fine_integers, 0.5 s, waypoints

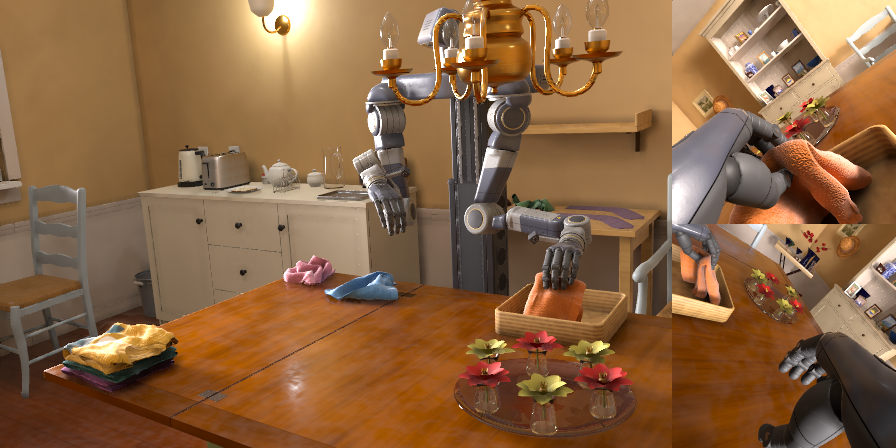R 399 24 973, 16 23 -96, 55 79 28, 60, tips 15 9 124, 21 84 125, 4 85 126, -13 85 122, -28 87 109. L 392 459 867, 63 10 -77, -76 -12 -64, 3, tips 12 -45 121, 26 -60 125, 4 -65 126, -13 -59 123, -28 -57 109. Base. Camera 1897 1068 1362, -75 -63 -19, -63 77 -7
39937,2373,97349,9099,28871,4092,6009,1495,942,12428,2106,8439,12536,418,8462,12557,-1262,8477,12167,-2803,8727,10944,39238,45942,86686,-19414,16567,-5930,256,1202,-4509,12118,2561,-6026,12516,430,-6504,12650,-1328,-5897,12277,-2773,-5736,10932,0,0,0

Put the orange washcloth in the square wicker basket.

39928,2381,97347,9098,28870,4090,6055,1513,889,12484,2103,8458,12536,422,8480,12560,-1259,8496,12168,-2791,8725,10945,36751,45752,83767,-19600,16714,-5742,0,2128,-7951,9870,1964,-3739,11424,476,-4784,11923,-1274,-5569,12154,-2766,-5731,10933,16,25,0
